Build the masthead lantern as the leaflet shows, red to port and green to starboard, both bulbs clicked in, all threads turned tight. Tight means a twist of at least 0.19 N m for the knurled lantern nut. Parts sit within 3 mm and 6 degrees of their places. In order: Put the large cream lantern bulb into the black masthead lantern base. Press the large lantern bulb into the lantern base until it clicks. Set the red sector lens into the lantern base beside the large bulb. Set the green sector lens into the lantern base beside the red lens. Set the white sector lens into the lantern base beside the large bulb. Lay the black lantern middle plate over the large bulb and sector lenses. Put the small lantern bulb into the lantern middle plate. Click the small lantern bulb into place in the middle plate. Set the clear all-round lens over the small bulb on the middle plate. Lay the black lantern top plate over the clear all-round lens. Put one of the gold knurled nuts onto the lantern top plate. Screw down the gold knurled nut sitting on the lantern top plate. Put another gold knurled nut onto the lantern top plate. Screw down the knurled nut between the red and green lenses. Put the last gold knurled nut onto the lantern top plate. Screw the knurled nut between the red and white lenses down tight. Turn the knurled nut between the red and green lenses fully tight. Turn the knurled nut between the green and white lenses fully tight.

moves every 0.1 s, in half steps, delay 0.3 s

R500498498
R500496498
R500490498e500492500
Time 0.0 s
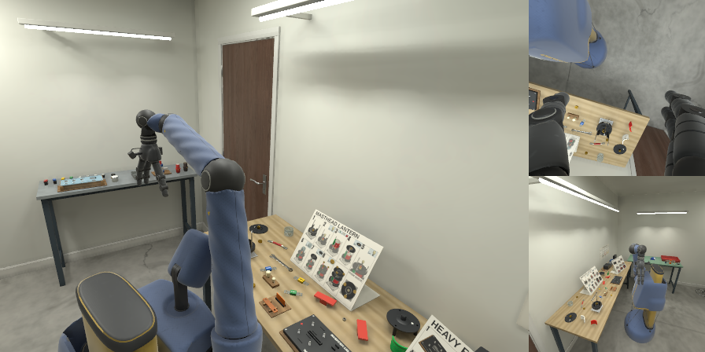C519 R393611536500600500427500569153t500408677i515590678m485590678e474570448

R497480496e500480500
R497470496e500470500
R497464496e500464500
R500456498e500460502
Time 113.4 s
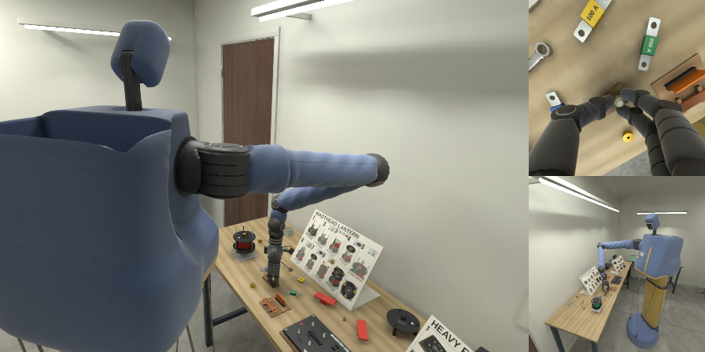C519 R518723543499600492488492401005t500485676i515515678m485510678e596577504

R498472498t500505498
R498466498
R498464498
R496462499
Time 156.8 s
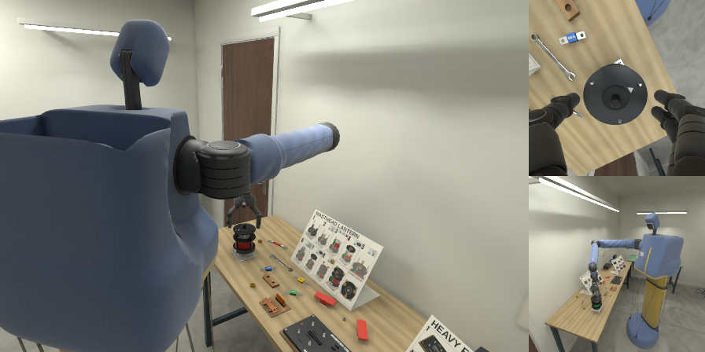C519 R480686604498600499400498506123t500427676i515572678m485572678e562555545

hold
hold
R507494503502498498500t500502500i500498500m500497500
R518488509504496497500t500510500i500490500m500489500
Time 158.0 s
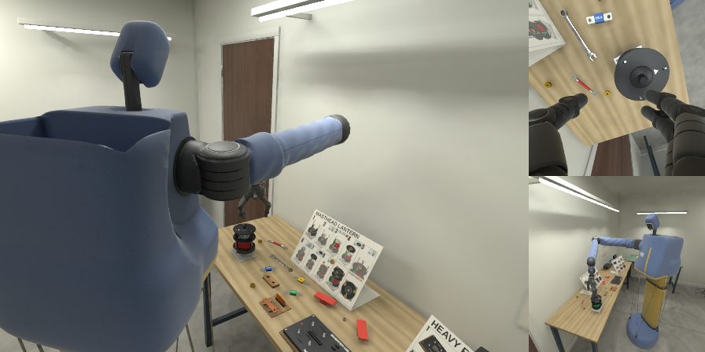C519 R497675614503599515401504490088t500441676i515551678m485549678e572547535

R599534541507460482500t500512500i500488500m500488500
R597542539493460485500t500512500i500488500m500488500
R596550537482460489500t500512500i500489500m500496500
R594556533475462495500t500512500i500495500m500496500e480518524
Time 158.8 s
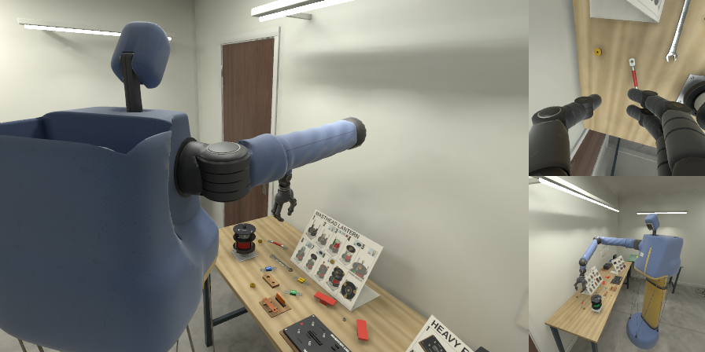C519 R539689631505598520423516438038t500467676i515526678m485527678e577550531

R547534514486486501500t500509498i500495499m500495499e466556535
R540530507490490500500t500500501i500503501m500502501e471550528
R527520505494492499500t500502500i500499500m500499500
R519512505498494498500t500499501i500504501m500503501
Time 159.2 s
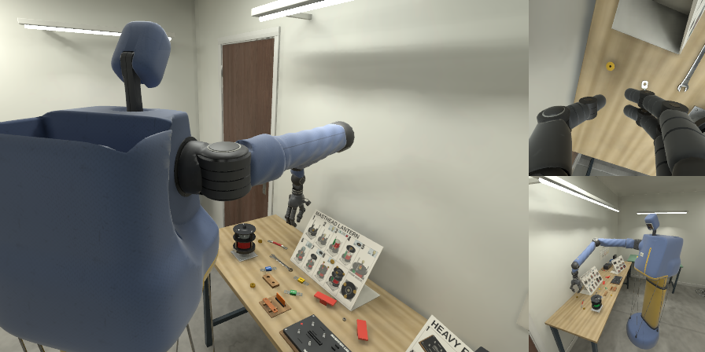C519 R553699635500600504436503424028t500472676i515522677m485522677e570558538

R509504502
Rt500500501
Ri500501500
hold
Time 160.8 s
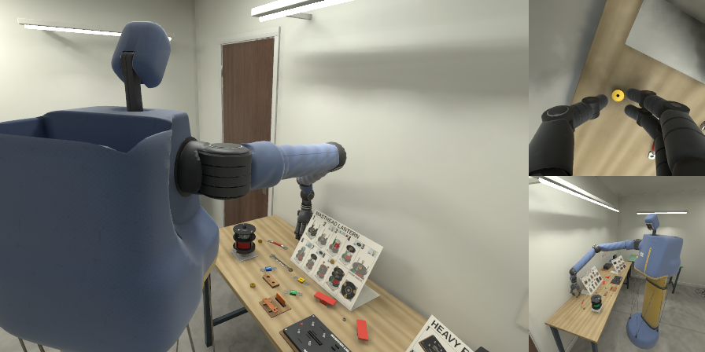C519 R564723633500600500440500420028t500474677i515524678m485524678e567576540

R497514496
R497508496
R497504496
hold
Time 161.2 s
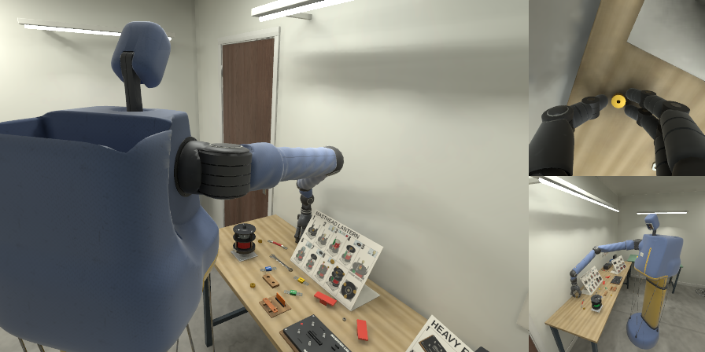C519 R564728633500600500440500420028t500474677i515524678m485524678e566580540

hold
Rt500505500i500496500m500496500
hold
Rt500505500i500496500
Rt500506499i500496500m500496500
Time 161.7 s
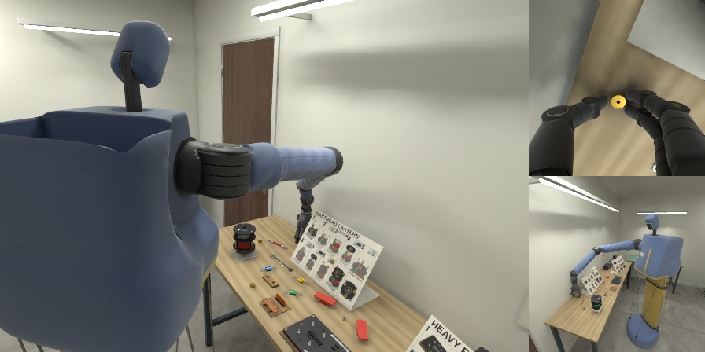C519 R564728633500600500440500420028t500474677i515524678m485524678e565580540

Ri500496500m500496500
Rt500505499i500496500m500496500
Rt500499500i500496500m500496500
Rt500499500i500501500m500501500
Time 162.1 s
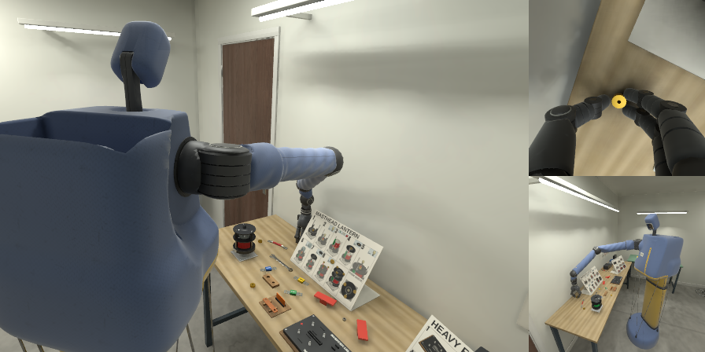C519 R564728633500600501440501420018t500480676i515519678m485519678e566580540

Rt500504499i500499499m500498499
Rt500507498i500497499m500496499
Rt500509497i500494498m500494498
hold
Rt500507498
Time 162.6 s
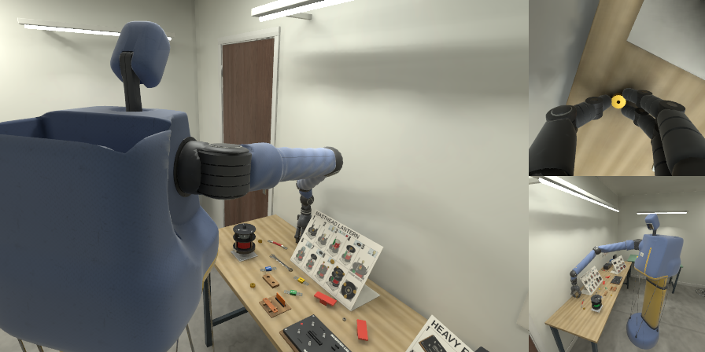C519 R564728633500600500440500420016t500481676i515518677m485519677e565580540

Rt500506498
R497498496
R497490496
R497480496
R498468498
R497460496
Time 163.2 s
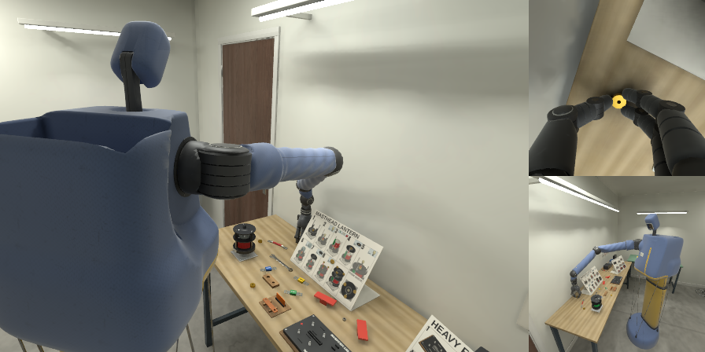C519 R564728633500600500440500420014t500482676i515518677m485518677e566580540

R498458498
R498462498
R497472496
R500480498
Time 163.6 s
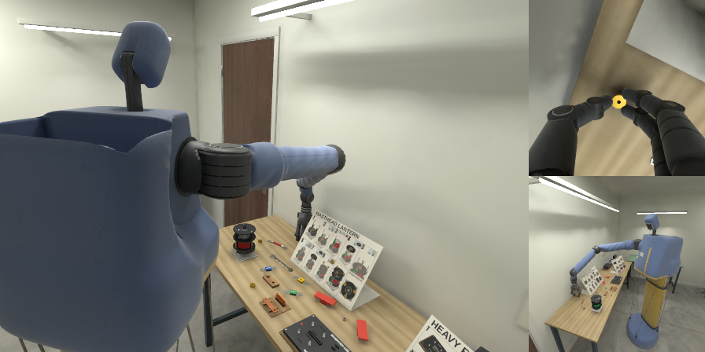C519 R564722633500600500440501420014t500482676i515518677m485518677e568575539

hold
hold
hold
R494484499500496500500
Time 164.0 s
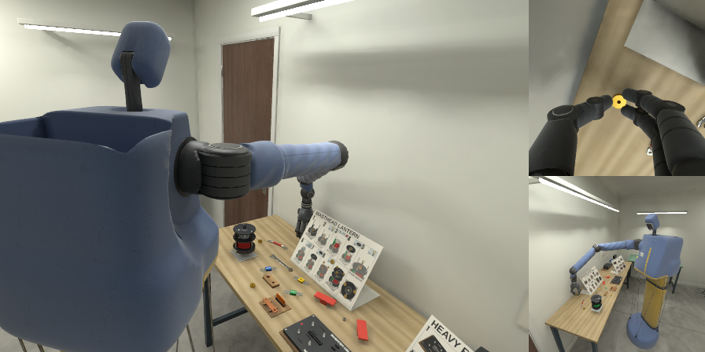C519 R565717633500600500440500420014t500482676i515518677m485518677e569573538

R490470500502488500500
R480454502507478497500
R467446500511468494500e516458489
R451432499517454491500e523440481
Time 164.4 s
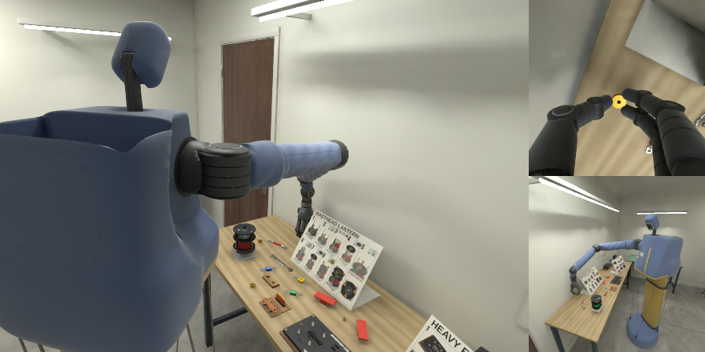C519 R564715633500600501443501418014t500482676i515518677m485518677e570571538

R436428494520440488500
R424428488521428484500e529450470
R422434484520422478500e534480465
R421440482516420477500e529490468
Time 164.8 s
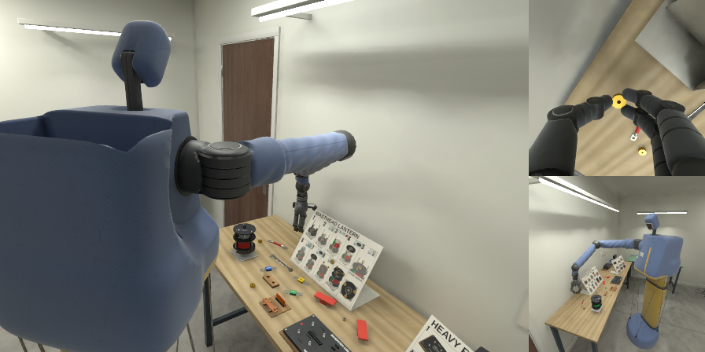C519 R555702634504599513472514405014t500482676i515518677m485518677e576558533

R423444482514422475500e513472483
R422456476507422474500e498464498
R423452478503422473500e494470503
R422460476497422474500e495488505
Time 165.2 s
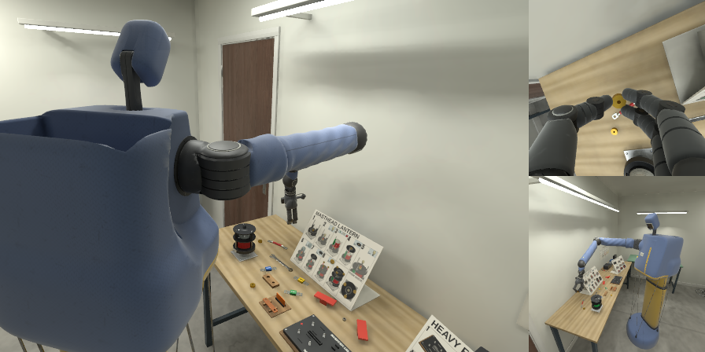C519 R539690631509595529530525408014t500482676i515518677m485518677e581551527

R422466474493422475500
R422470474490422478500
R416472475484422479500
R414478473478422480500e460488538
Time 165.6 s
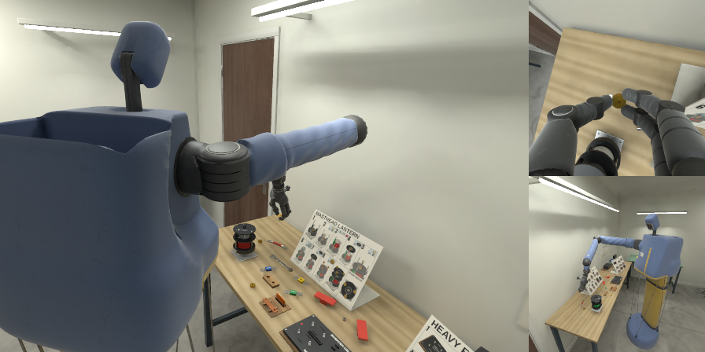C519 R524682626509594534578515439014t500482676i515518677m485518677e579545528

R409482472472422483500e452496546
R409490470469422487500e440488552
R408492474470426491500e425476559
R412500474473436495500e429484554
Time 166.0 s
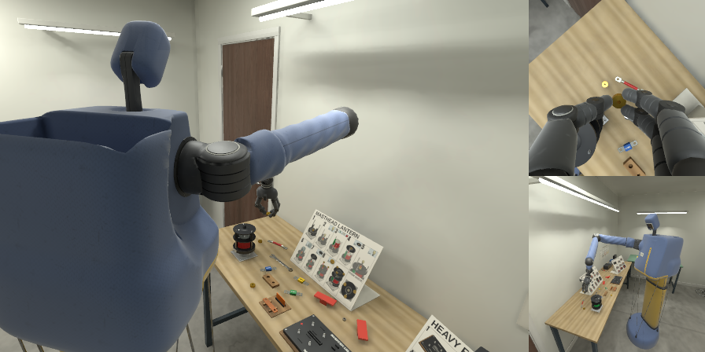C519 R506678621505597524600497491014t500482676i515518677m485518677e571540536

R418504475478448500500e435494547
R435508478482460501500e450502536
R448510481486470503500
R463508487490480502500
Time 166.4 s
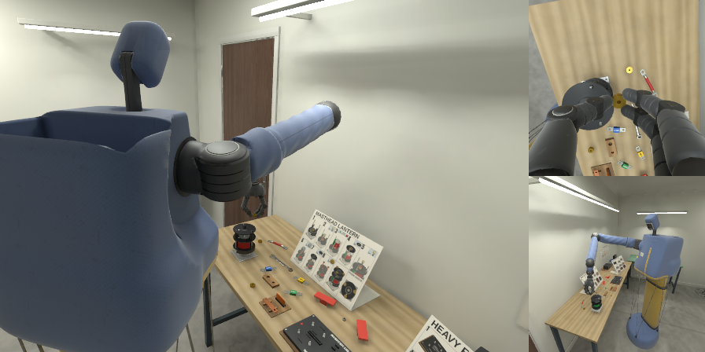C519 R488678615501600507593496538014t500482676i515518677m485518677e557536547

R474506491494488501500
R485500495
hold
hold
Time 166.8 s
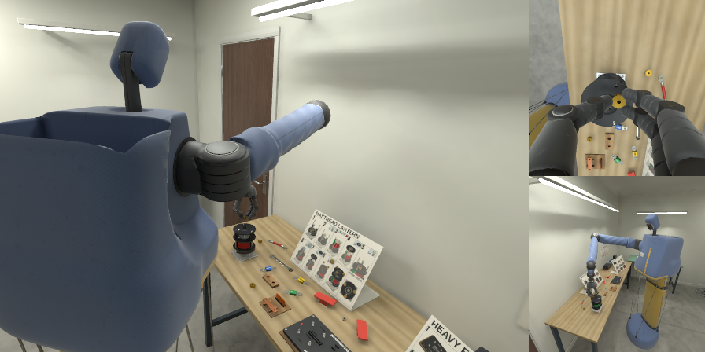C519 R480680613500600500585501553014t500482676i515518677m485518677e550536551

R498498498
hold
R493504503
R490510510
R488516512
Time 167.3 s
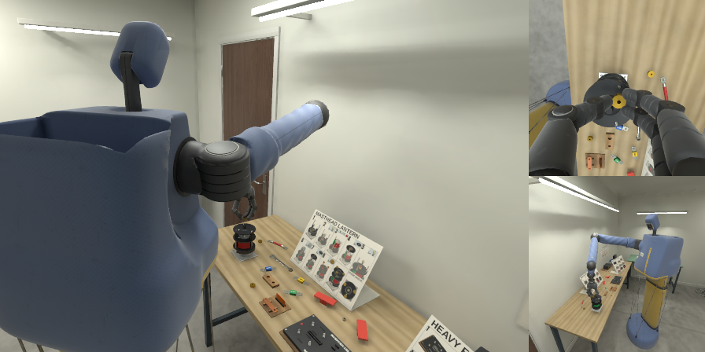C519 R479681612499600500585501553014t500482676i515518677m485518677e550536552

R490520512502498500500
R493520507
R496516501
R497510496
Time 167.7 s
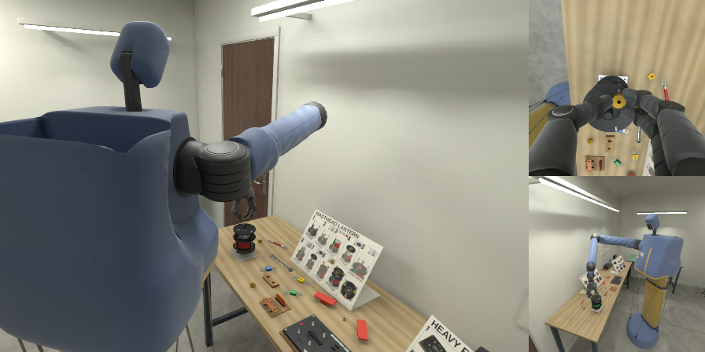C519 R478683615499600499585501553014t500482676i515518677m485518677e547539554

R498508498500506500500
R496504501500528500500
R494502503502552500500
R496498503502564500500
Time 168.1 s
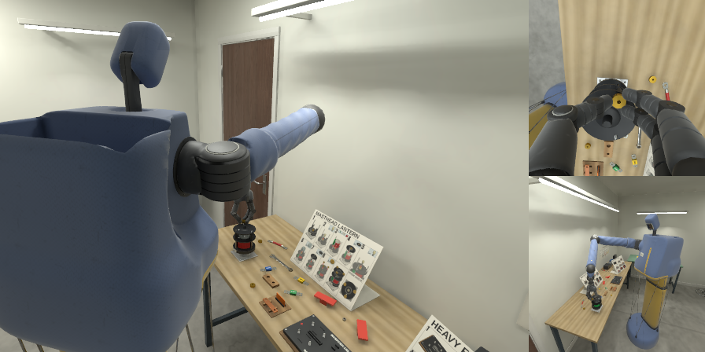C519 R478687615499600500585501553014t500482676i515518677m485518677e547542554

R500498502500568502500
R500498500500570502500
R502498498500568500500
R500498498500568500500e509526496
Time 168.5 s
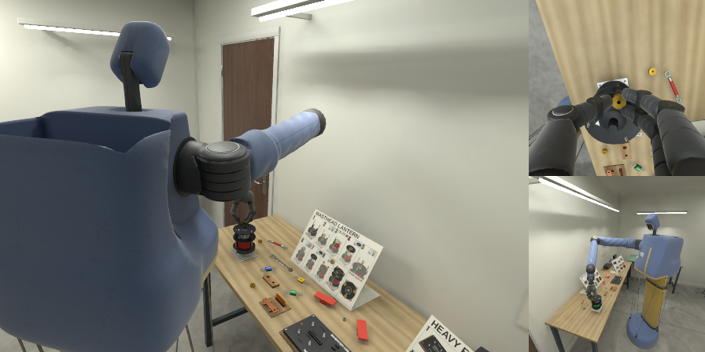C519 R478688616499600501598500520014t500482676i515517677m485518677e549547553

R499498496500568500500
R497498494500568500500
R495498495500568500500
R496498499500568500500
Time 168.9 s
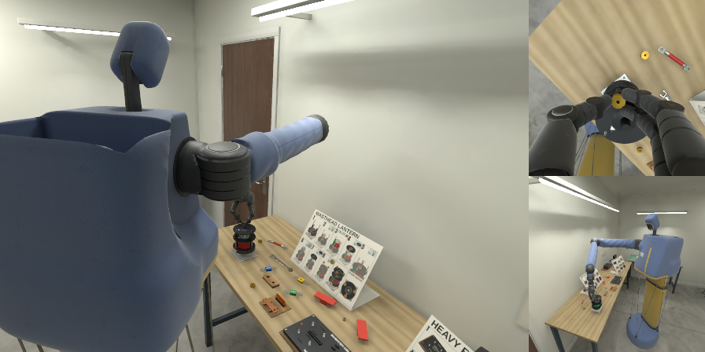C519 R478688616499600501596501471014t500481676i515517677m485517677e552552552

R496498499500568500500
R496498501500568500500
R498498500500568500500e500518502
R500498498500566500500
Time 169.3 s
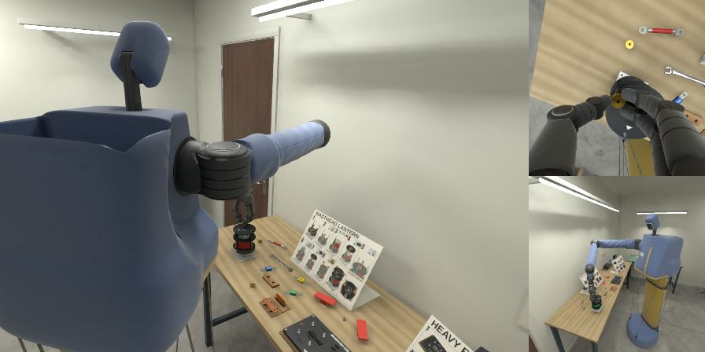C519 R478688616499600501571501429014t500481676i515517677m485516677e553557551

R500498498500570500500
R501498496500582500500
R501498496500596500500
R501500496500602500500
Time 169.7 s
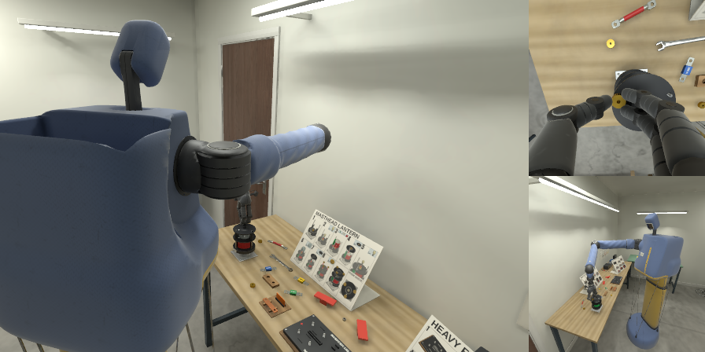C519 R478688616500600501529501404014t500481676i515517677m485517677e554561551

R499500496500604500500e503534495
R499500494500604500500
R499500494500604500500
R499500494500604500500e503528495
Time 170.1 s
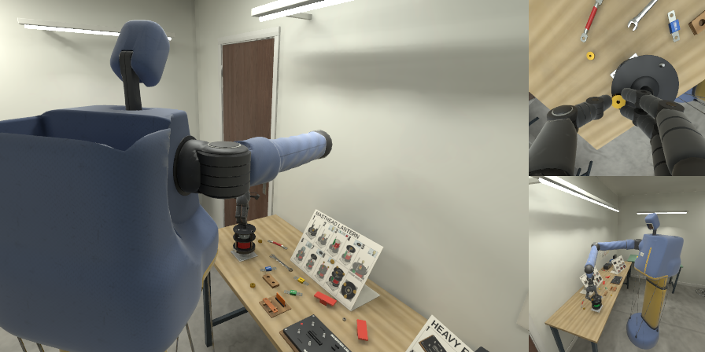C519 R479688616500600501462501407014t500481676i515516677m485516677e556568549

R499500494500606500500
R499500492500604500500
R497500493500602502500
R497500493500600502500e503530493
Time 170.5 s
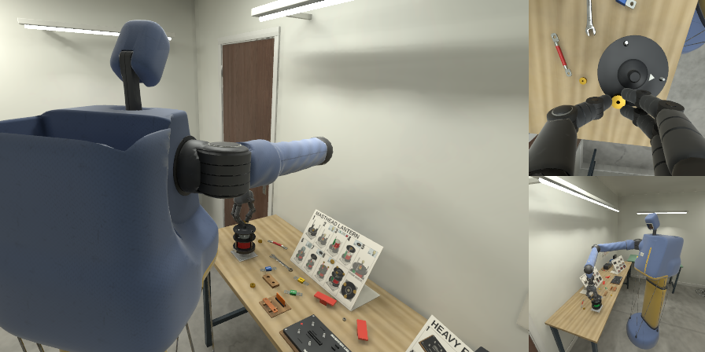C519 R479688616501600501409501458014t500481676i515516677m485517677e557573548

R497500493498598500500e499524496
R495500493498598500500e496524499
R493500495500600500500e499524496
R493500495500600500500
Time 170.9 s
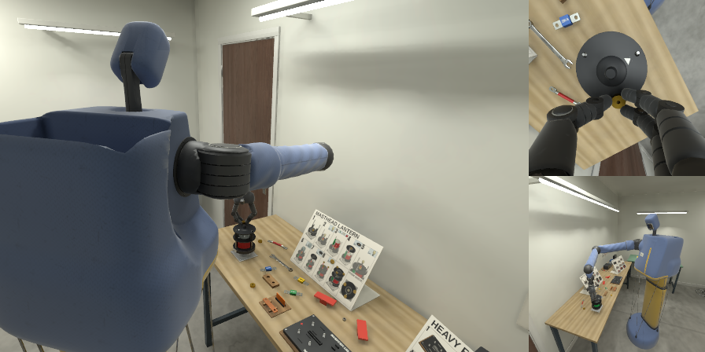C519 R479688616500600500404500529014t500481676i515517677m485517677e558578547

R493498495500596500500e498516498
R493500495500592502500e498494502
R493498497500594502500
R493498497500596500500e500510498
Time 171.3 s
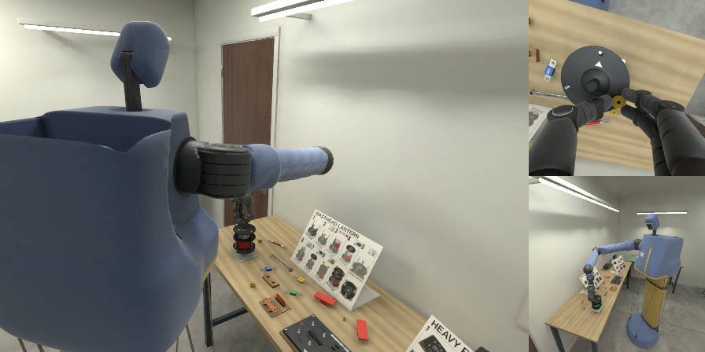C519 R479688615500600499447501585013t500482676i515517677m485518677e557582546

R493500497500580500500
R494498499500544500500
hold
R496494499e499484504
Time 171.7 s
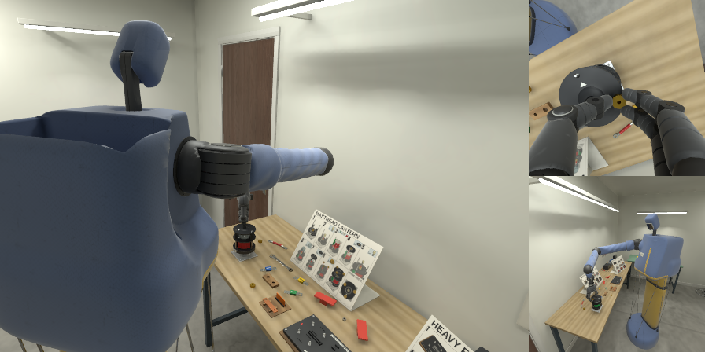C519 R478688615500600500511500599013t500482676i515517677m485518677e558583546

R495492497e501478504
hold
hold
R496494499502500500500t500505498i500496499m500496499e498494502
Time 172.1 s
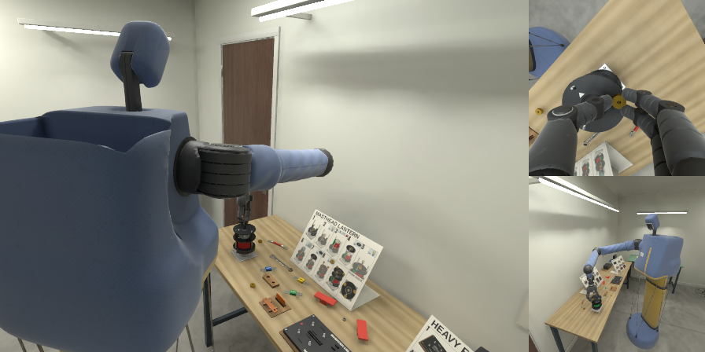C519 R478688615500600500523500597014t500482676i515517677m485518677e558581547

R498494500502494500500t500502500i500498500m500498500e499478504
R498492500502466500500t500499500i500501500m500501500e499462506
R498490500502434500500t500498500i500502500m500502500e499462506
R498490498500414498500t500497500i500503500m500504500e499470504
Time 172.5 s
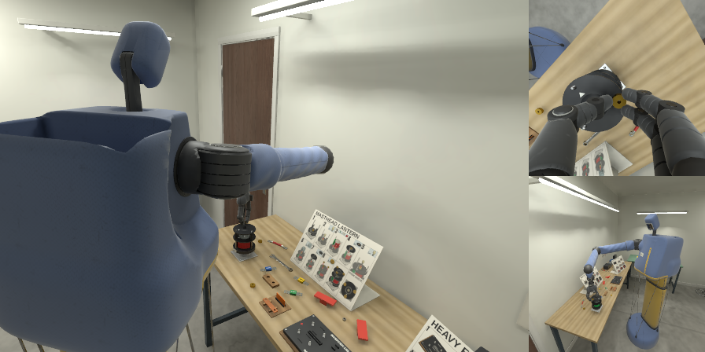C519 R478688615500600500522500597014t500482676i515518677m485518677e558578547

R500492500500406498500t500497500i500503500e500474502
R500492500500402500500e500474502
R500492498500400500500t500498500i500502500m500502500e497476505
R498494498500400498500t500498500i500502500e496474503
